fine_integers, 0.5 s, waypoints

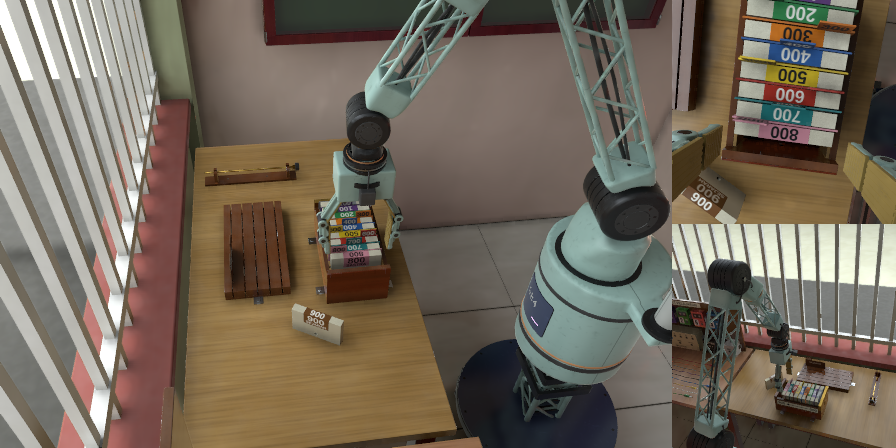R 589 -83 166, 0 -1 -100, -100 0 0, 131. Base. Camera 798 876 1156, -12 -71 -69, -99 14 2
58948,-8265,16597,22194,-22175,167,13148,0,0,0

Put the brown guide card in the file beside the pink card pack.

60523,-8493,17864,22162,-22137,73,9149,-11,15,0
